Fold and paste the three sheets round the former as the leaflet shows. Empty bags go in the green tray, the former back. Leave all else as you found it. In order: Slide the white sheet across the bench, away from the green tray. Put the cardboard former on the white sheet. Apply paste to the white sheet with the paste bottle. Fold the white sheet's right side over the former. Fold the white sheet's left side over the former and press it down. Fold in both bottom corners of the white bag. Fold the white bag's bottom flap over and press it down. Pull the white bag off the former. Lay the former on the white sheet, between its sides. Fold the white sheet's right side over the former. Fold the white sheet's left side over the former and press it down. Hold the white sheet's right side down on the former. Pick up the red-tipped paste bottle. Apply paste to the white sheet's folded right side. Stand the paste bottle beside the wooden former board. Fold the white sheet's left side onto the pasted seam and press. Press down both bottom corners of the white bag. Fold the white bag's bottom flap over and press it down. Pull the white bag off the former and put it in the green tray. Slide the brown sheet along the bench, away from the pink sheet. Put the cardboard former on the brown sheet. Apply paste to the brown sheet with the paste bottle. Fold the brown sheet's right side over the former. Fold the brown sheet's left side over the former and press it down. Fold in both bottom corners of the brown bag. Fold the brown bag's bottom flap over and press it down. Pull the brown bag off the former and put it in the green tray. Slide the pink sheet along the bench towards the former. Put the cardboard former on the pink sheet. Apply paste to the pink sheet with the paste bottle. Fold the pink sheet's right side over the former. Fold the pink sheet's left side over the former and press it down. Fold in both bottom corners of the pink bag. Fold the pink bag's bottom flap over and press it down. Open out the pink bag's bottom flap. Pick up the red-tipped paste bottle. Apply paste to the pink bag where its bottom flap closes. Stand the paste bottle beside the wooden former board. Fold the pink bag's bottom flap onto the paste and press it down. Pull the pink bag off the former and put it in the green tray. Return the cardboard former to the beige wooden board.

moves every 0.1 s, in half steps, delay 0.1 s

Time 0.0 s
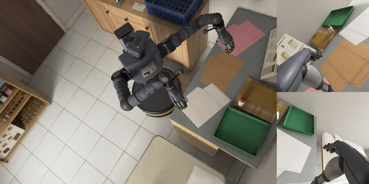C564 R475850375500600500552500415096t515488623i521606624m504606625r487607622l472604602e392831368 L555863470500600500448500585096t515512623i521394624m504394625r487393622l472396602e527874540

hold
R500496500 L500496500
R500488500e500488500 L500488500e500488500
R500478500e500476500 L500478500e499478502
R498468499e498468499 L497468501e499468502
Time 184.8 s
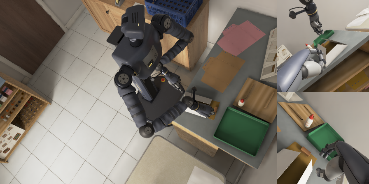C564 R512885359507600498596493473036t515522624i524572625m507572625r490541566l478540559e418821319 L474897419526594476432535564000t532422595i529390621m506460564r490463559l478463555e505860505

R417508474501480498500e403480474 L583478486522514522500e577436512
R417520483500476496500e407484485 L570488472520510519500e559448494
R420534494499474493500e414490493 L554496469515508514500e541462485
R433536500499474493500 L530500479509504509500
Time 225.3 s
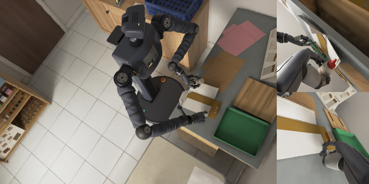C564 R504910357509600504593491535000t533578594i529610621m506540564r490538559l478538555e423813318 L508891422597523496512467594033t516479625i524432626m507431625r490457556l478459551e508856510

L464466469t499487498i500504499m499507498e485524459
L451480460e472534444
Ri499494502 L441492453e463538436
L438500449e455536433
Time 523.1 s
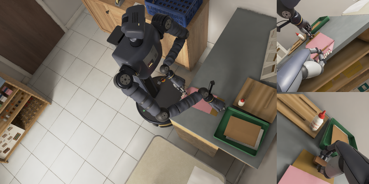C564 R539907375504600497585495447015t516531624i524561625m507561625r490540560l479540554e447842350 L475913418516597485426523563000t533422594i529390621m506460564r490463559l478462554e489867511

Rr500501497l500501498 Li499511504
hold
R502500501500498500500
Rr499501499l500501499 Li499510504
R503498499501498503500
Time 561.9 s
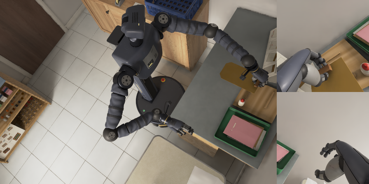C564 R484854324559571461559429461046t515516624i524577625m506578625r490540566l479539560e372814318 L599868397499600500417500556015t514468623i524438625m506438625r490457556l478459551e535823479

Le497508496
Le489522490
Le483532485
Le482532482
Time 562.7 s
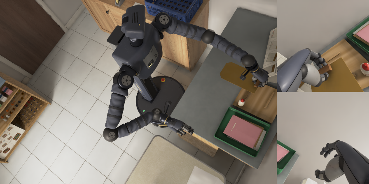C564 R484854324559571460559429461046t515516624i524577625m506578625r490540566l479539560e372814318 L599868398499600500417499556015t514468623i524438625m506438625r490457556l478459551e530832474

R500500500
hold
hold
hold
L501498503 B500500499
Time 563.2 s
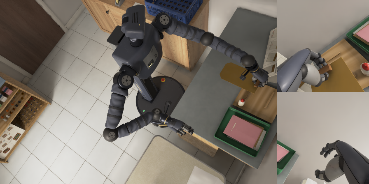C564 R484854324559571460559429461046t515516624i524577625m506578625r490540566l479539560e372814318 L599868398499600500417500556015t515468624i524438625m506438625r490457556l478459551e529834472

R498500499 L501500503500498500500 B500500498
R496500498500502500500 L501500503 B500500497
R495500497 L500500504 B500500495
R495500497 L501498507 B500500494
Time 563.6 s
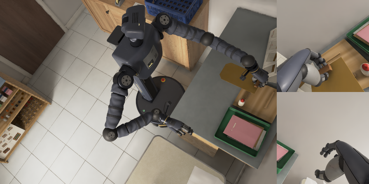C564 R483854323558571460558429460046t515516624i524577625m506578625r490540566l479539560e371814318 L599868397500600500417500556015t515468624i524438625m506438625r490457556l478459551e529834472

R495498497 L502498510500498500500 B500500493
R495498497500502500500 L504500515 B500500492
R496500500 L504500518500498500500 B500500491
R496500500 L507500521500496500500 B500500491
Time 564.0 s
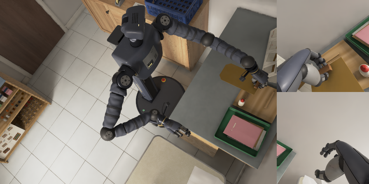C564 R479854321557571458557429458046t515516624i524577625m506578625r490540566l479539560e368814319 L598868395500600500418500557015t515468624i524438625m506438625r490457556l478459551e529835471

R496500498 L508500524 B500500489
R496500498 L507500526501496503500 B500500488
R495500497500502500500 L506498528502496501500 B500500487
R495500497 L507498530500496500500 B500500486
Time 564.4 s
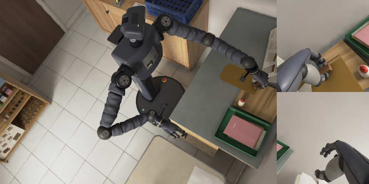C564 R474854319555571456555429456046t515516624i524577625m506578625r490540566l479539560e363813321 L598868395499600500418499557015t515468624i524438625m506438625r490457556l478459551e530836471

R496500498 L510500534500494500500 B500500485
R496498500 L511500537500494500500 B500500484
L512500539500494500500 B500500484
R496500498500502500500 L512500542500494500500 B500500483
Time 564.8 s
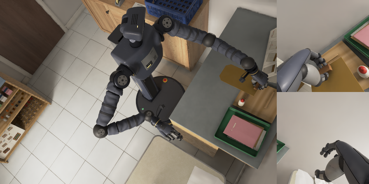C564 R467854316553571453553429453046t515516624i524577625m506578625r490540566l479539560e356813323 L597868393500600500418500558015t515468624i524438625m506438625r490457556l478459551e531837471

R496500498 L512500542502494501500 B500500482
R496500498 L513498545502492501500 B500500481
R494500499 L512500547499492502500 B500500480
L513500549500492500500 B500500479
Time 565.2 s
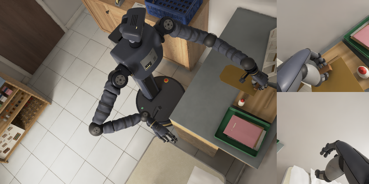C564 R458854312550571450550429450046t515516624i524577625m506578625r490540566l479539560e349813327 L597868393499600500418499558015t515468624i524438625m506438625r490457556l478459551e533838471

R496500500 L515498550500492500500 B500500479
L516500553500492500500 B500500479
R498500499500502500500 L519500556500492500500 B500500478
R498500499 L517500555502492501500 B500500477
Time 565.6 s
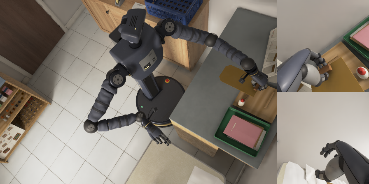C564 R448854310546571446546429446046t515516624i524577625m506578625r490540566l479539560e340812332 L597868392500600500419500558015t515468624i524438625m506438625r490457556l478459551e535839472

R497500501 L516500557502492501500 B500500477
L518500558500490500500 B500500477
L519500561499490502500 B500500476
R498500499 L519500561499490502500 B500500476
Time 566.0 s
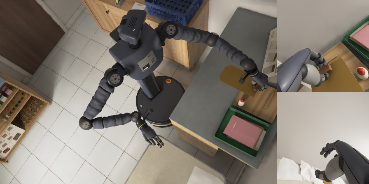C564 R436854307541571442541429443046t515516624i524577625m506578625r490540566l479539560e330812339 L597868392499600500419500558015t515468624i524438625m506438625r490457556l478459551e537839473

L519498561502490501500 B500500476
L518500563502490501500 B500500476
R497500501 L518500563500492500500 B500500475
L519500565500492500500 B500500475
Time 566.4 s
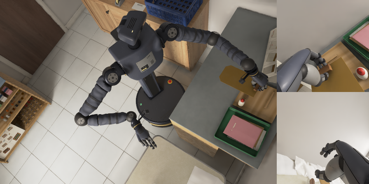C564 R426854306537571440537429440046t515516624i524577625m506578625r490540566l479539560e323812344 L597869391499600500419499558015t515468624i524438625m506438625r490457556l478459551e538838473

L519498565500490500500 B500500475
L521500564502488501500 B500500476
L520500564502490501500 B500500476
L520500564500490500500 B500500476
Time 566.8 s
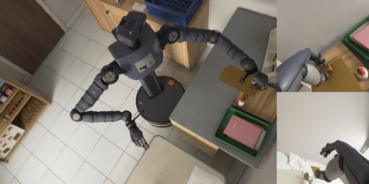C564 R414854305532571437532429437046t515516624i524577625m506578625r490540566l479539560e313812353 L597868392499600500419499558015t515468624i524438625m506438625r490457556l478459551e540836476

L520500564500490500500 B500500476
R500498500 L518500563502490501500 B500500476
L518498563502490501500 B500500476
R503500499 L518498563500490500500 B500500477
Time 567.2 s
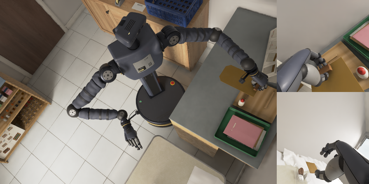C564 R403854306527571435527429435046t515516624i524577625m506578625r490540566l479539560e306812360 L597868392499600500419499558015t515468624i524438625m506438625r490457556l478459551e542832477

L519500561500490500500 B500500478
R502500501 L519500561500492500500 B500500478
R502500501 L518500558502492501500 B500500478
R502500501 L516500557502492501500 B500500479
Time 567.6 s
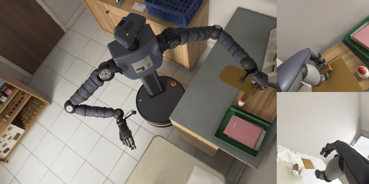C564 R395854306523571433523429433046t515516624i524577625m506578625r490540566l479539560e302812366 L597868393500600500419500558015t515468624i524438625m506438625r490457556l478459551e542829479

R503500499 L517498555500492500500 B500500479
L515500555500490500500 B500500480
R503500499 L515500555502490501500 B500500481
R503500499500498500500 L516500553502492501500 B500500482
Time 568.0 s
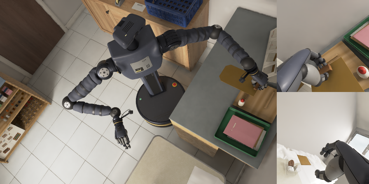C564 R385854308519571432519429432046t515516624i524577625m506578625r490540566l479539560e296813374 L597868393500600500418500558015t515468624i524438625m506438625r490457556l478459551e541829479

R503500499 L515500550500492500500 B500500483
R503498499 L514500547500492500500e484506528 B500500483
R504498500 L512500547502494501500e487500527 B500500484
R503500499 L512500544502494501500e487502525 B500500485
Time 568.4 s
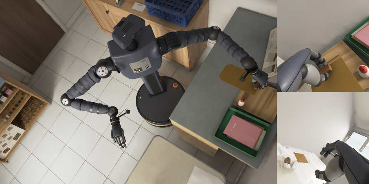C564 R380854309516571431516429431046t515516624i524577625m506578625r490540566l479539560e294813379 L598868394499600500418500557015t515468624i524438625m506438625r490457556l478459551e540831479

R503502499 L512500542500494500500e487506522 B500500487
R504500500500498500500 L512500539500494500500e487506521 B500500487
R504500500 L511498537502494501500 B500500488
R503500499 L511500532502494501500 B500500489
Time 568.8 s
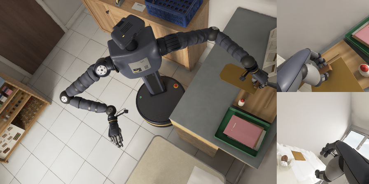C564 R375854311514571431514429431046t515516624i524577625m506578625r490540566l479539560e291813384 L598868396499600500418500557015t515468624i524438625m506438625r490457556l478459551e538832478

R504500497 L509500531501494498500 B500500490
R505500498 L508500529501496498500 B500500491
R505498498500498500500 L507500526500496500500 B500500493
R505498498 L506500523 B500500494
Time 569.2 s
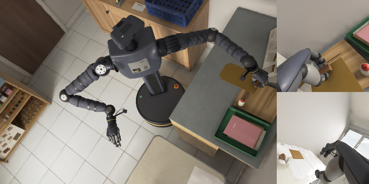C564 R371854311512571430512429430046t515516624i524577625m506578625r490540566l479539560e289814387 L599868397500600500417500556015t515468624i524438625m506438625r490457556l478459551e536833478

R504500500 L505498521500498500500 B500500494
R503500499 L505498516500496500500 B500500495
R503500499 L503500513 B500500497
R505500498500498500500 L503500513502498501500
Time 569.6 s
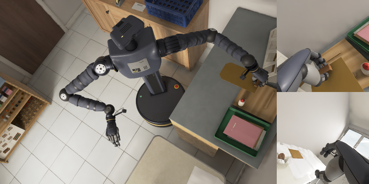C564 R370854312511571430511429430046t515516624i524577625m506578625r490540566l479539560e289814389 L599868398500600500417500555015t515468624i524438625m506438625r490457556l478459551e535834478

R505500498 L504500511
R505498498 L503500508
hold
R503500499 L499498502
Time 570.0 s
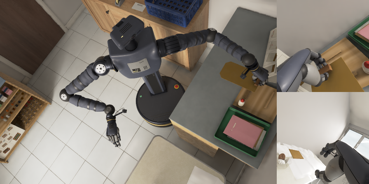C564 R371854312512571430512429430046t515516624i524577625m506578625r490540566l479539560e289815388 L599868400499600500417499555015t515468624i524438625m506438625r490457556l478459551e534835478

L499498502
hold
hold
hold
R500508500e500508500 L500506500i499506499m500508497e500508500
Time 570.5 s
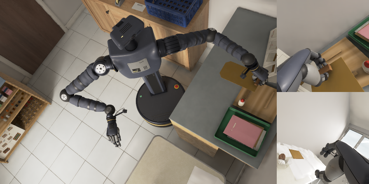C564 R371854311512571430512429430046t515516624i524577625m506578625r490540566l479539560e289815388 L599868400499600500417499555015t515468624i524438625m506438625r490457556l478459551e534835479

R500520500e500522500 L500520500e500520500
R500536500e500534500 L500536500e500534500
R500546500e500542500 L500546500e498542499
R500548500e502544501 L500548500e497544501
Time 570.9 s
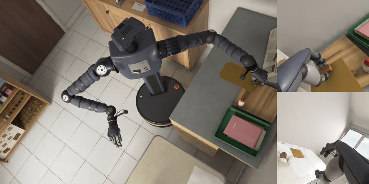C564 R372862311512571430512429430046t515516624i524577625m506578625r490540566l479539560e289822388 L599876400499600500417499555015t515468624i524438625m507438625r490457556l478459551e534841478

R500544500e500542500 L500542500e500540500
R498542499e500540500 L498540499e500540500
R498538499e500538500 L498538499e500538500
R499538502e500538500 L500538500e500538500
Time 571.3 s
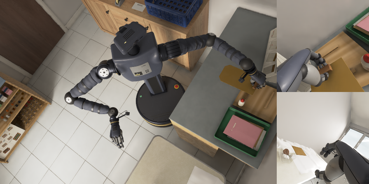C564 R372871311512571430512429430046t515516624i524577625m506578625r490540566l479539560e290831388 L599885400499600500417499555015t515468624i524438625m507438625r490457556l478459551e534850478

R499538502e500538500 L500536500e502538501
R500538500e500540500 L500538500e502540501
R500532500e500538500 L500532500e502538501
R500520500e497528501 L500520500e503530499
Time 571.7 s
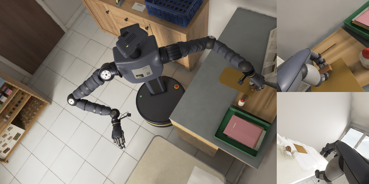C564 R372879311512571430512429430046t515516624i524577625m506578625r490540566l479539560e289838388 L599893400499600500417499555015t515468624i524438625m507438625r490457556l478459551e534857479

hold
hold
hold
hold
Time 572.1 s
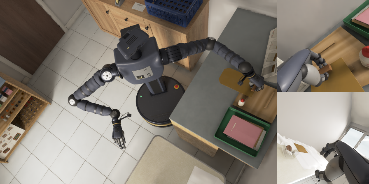C564 R371880311512571430512429430046t515516624i524577625m506578625r490540566l479539560e289841388 L599894400499600500417499555015t515468624i524438625m507438625r490457556l478459551e534861478

R500502500
R500502500 L507500495
L525500481
L546502462
L562504448
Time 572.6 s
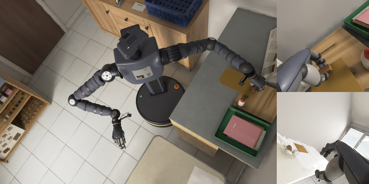C564 R371880312512571430512429430046t515516624i524577625m506578625r490540566l479539560e289841388 L602894399499600500417499555015t515468624i524438625m507438625r490457556l478459551e536860476

L571502444
L573500443498502499500
L567500446
L556500456e527460433
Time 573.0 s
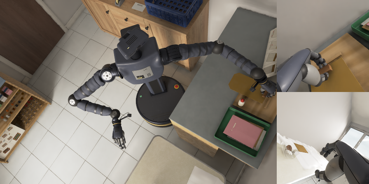C564 R372880311512571430512429430046t515516624i524577625m506578625r490540566l479539560e289841388 L617895387499600501417499556015t515468624i524438625m507438625r490457556l478459551e546851462

L549498464e514478436
L545498469e505496431
L543500468499500497500
L542502465
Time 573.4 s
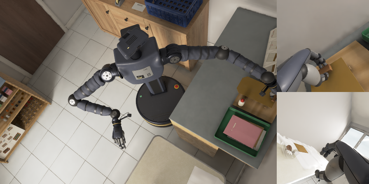C564 R371880311512571430512429430046t515516624i524577625m506578625r490540566l479539560e289841388 L628895379499600500417499556015t515468624i524438625m507438625r490457556l478459551e550845446

L531502469
L513500482
hold
hold
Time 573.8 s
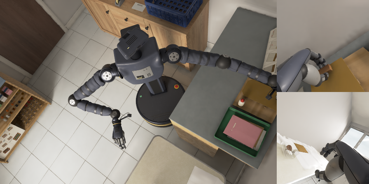C564 R372880311512571430512430430046t515516624i524577625m506578625r490540566l479539560e289841388 L635895373499600500417500556015t515468624i524438625m507438625r490457556l478459551e549845431

hold
L499512497
L500526496
L501530498
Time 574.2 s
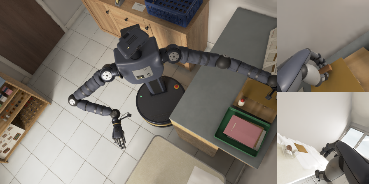C564 R371880311512571430512429430046t515516624i524577625m506578625r490540566l479539560e289841388 L635897373500600500417500556015t515468624i524438625m507438625r490457556l478459551e549846430

L501526498500498500500t501488496i499505498m499505498
L500518500t500496499i500502499m500502499
L500508500t500501500i500499500m500499500
Lt500502500i500498500m500498500
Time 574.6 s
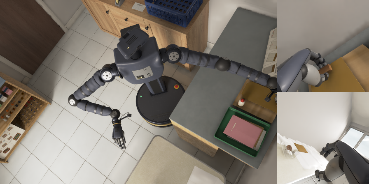C564 R372880311512571430512429430046t515516624i524577625m506578625r490540566l479539560e289841388 L635902373500600500417500555016t515469624i524438625m506438625r490457556l478459551e548847428

Lt500503500i500496500m500496500
Lt500504500i500495500m500496500
L500498500t500507500i500492500m500492500r500501502l500500503
L500490500r500502506l500501503
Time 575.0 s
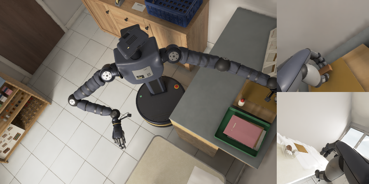C564 R371880311512571430512429430046t515516624i524577625m506578625r490540566l479539560e289841388 L635902373500600500417500555023t515472624i524434625m506434625r490457556l478459551e548847428

L499482502t500504500r500501504l501502506
L492468507l500501503
L484458514499500497500t500505500i500496500m500496500r500500502l500500503
L474460521497500496500t500513500i500488500m500488500l500500502
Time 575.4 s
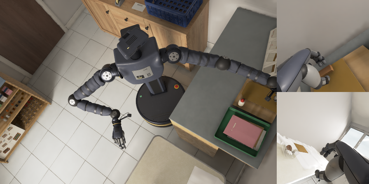C564 R371880311512571430512429430046t515516624i524577625m506578625r490540566l479539560e289841388 L634897373501600500417501555035t515478624i524428625m506428625r490458561l478460556e549846436

L465466525496500496500t500517500i500484500m500484500r500500502
L462470523496500496500r500500502e504488581
L457470523496502498500r500500502l501500501e493506568
L455470527496500496500e483528561
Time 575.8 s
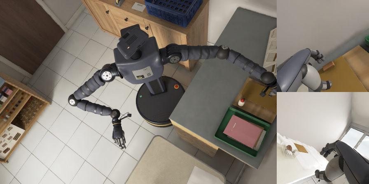C564 R372880312512571430512429430046t515516624i524577625m506578625r490540566l479539560e289841388 L628890378505600498417505555065t515493624i524413625m506413625r490459563l478460558e550844450

L457468532496500494500r500501502l500500501e477536555
L450464538496500496500
L440458544495500493500
L439458546495500493500
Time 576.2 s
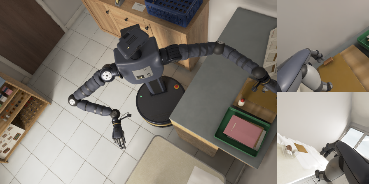C564 R371880311512571430512429430046t515516624i524577625m506578625r490540566l479539560e289841388 L616882385510599493418512555070t515496624i524411625m506411625r490460566l478461559e543854467

L448462541495500493500
L466474528
L485492513500498500500
hold
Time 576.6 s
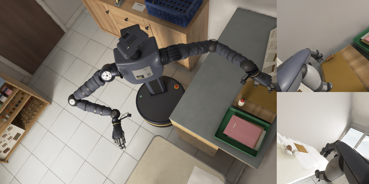C564 R371880312512571430512429430046t515516624i524577625m506578625r490540566l479539560e289841388 L606874392515598490418518555070t515496624i524411625m506411625r490460566l478461559e537860473

hold
hold
hold
hold
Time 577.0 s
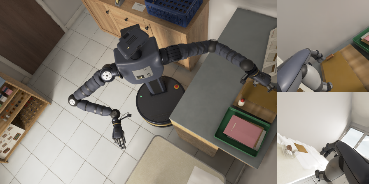C564 R372880311512571430512429430046t515516624i524577625m506578625r490540566l479539560e289841388 L606875392514599490418517554070t515496624i524411625m506411625r490460566l478461559e538860473

hold
hold
hold
hold
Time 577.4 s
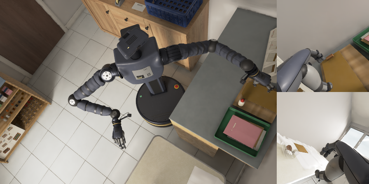C564 R371880311512571430512429430046t515516624i524577625m506578625r490540566l479539560e289841388 L606875392514599491418517554070t515496624i524411625m506411625r490460566l478461559e538860473

hold
hold
hold
hold
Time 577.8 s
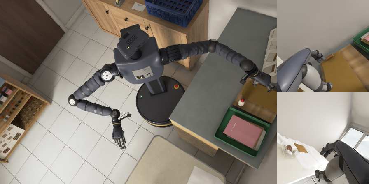C564 R371880311512571430512429430046t515516624i524577625m506578625r490540566l479539560e289841388 L606875392514599490418517554070t515496624i524411625m506411625r490460566l478461559e538860473

done
